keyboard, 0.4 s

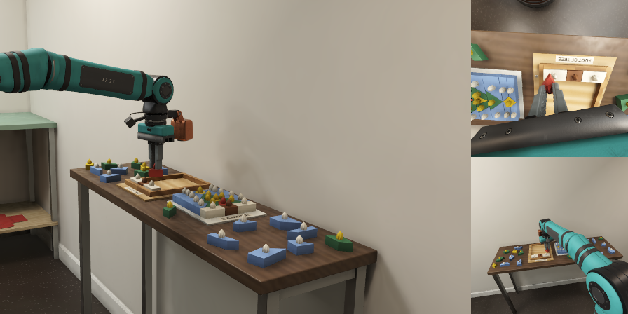R -230 338 1600, 0 100 0, -77 0 64, 14. Camera 437, 0 19 98, 100 -3 0

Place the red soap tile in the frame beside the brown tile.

> a10 f3 w39 e35 x6
